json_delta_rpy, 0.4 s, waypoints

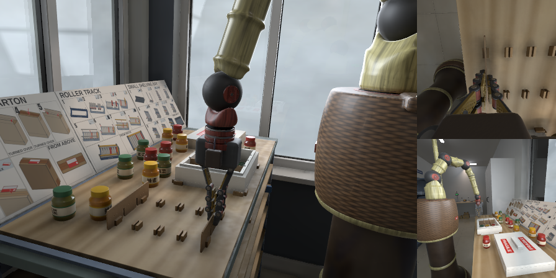R 357 403 55, 0 -1 -100, 98 18 0, 2. Base. Camera 102 972 395, 43 -87 -26, -89 -46 6

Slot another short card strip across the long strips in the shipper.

{"arm": {"position": {"x": 0.4, "y": -1.4, "z": 68.0}, "rotation": {"roll": 0.1, "pitch": 0.0, "yaw": 0.1}, "grip": 0.00}}
